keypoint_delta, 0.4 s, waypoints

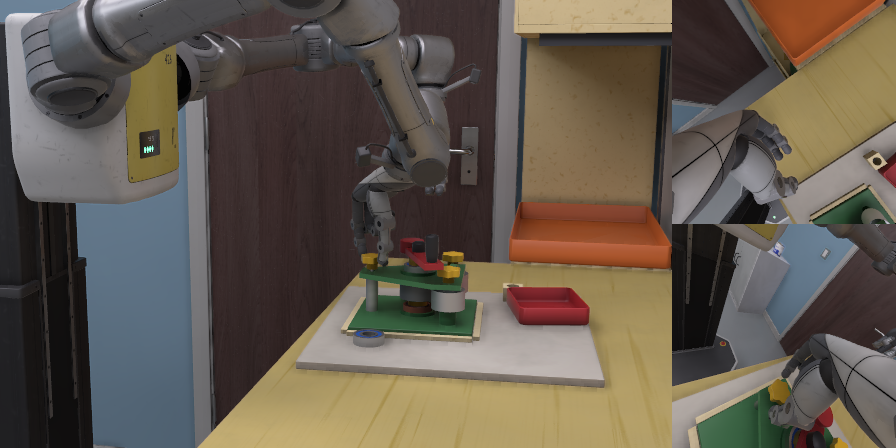R 55 296 1397, -1 100 1, -41 -1 91, 29, tips 13 20 134, 17 82 136, 7 47 80, -11 43 71. L 178 222 1681, -13 70 -70, -13 -71 -69, 34, tips 15 -26 134, 26 -76 136, 7 -75 135, -11 -43 72. Base. Camera 411, 0 18 98, 100 0 0

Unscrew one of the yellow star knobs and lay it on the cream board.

R496500500459500501554499504t500500500m500500500r500500500 L500500500499497497501503503t500500500i500501501m500500500r499500500 B500500500
